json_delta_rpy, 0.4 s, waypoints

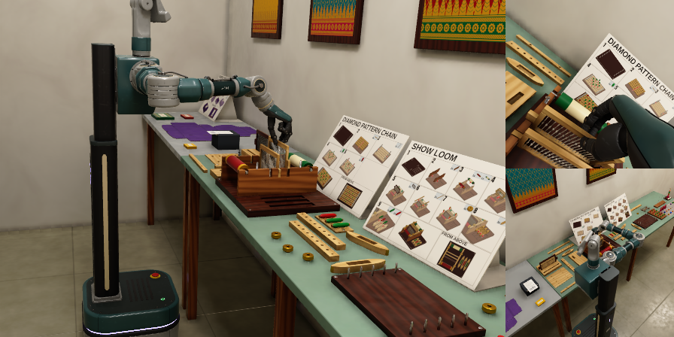R 482 -423 986, 3 1 -100, 100 3 3, 4, tips 15 38 125, 24 56 125, 6 56 126, -10 43 56, -22 42 51. Base. Camera -195 -2113 1348, 32 92 -25, 95 -32 5

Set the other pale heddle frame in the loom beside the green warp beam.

{"arm": {"position": {"x": 0.0, "y": 0.1, "z": -10.9}, "rotation": {"roll": -0.3, "pitch": 0.3, "yaw": 0.0}, "grip": 0.00, "thumb": {"thumb_x": 0.4, "thumb_y": 10.3, "thumb_z": -3.1}, "index": {"index_x": -1.0, "index_y": -4.9, "index_z": -1.7}, "middle": {"middle_x": -0.3, "middle_y": -6.0, "middle_z": -2.7}, "ring": {"ring_x": -0.1, "ring_y": 0.3, "ring_z": -0.2}, "little": {"little_x": 0.7, "little_y": -0.8, "little_z": 0.6}}, "base": {"forward": 0.0, "left": -0.2, "turn_left": 0.0}}
